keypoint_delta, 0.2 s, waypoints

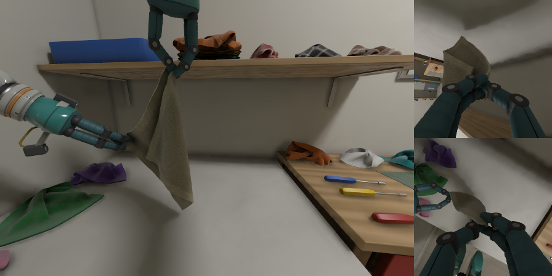R -66 -51 315, -9 98 19, 90 0 44, 0, tips 0 -3 143, 12 3 147, -12 1 146. L -206 106 315, 69 58 44, -55 1 84, 0, tips 0 4 145, 12 -1 146, -12 -2 147. Base. Head 3 17. Camera 1084, 0 30 96, 100 0 0

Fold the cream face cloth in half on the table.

R500500500t500528480i500474484m500475484 L500500500t500469478i500525484m500527483 E501500
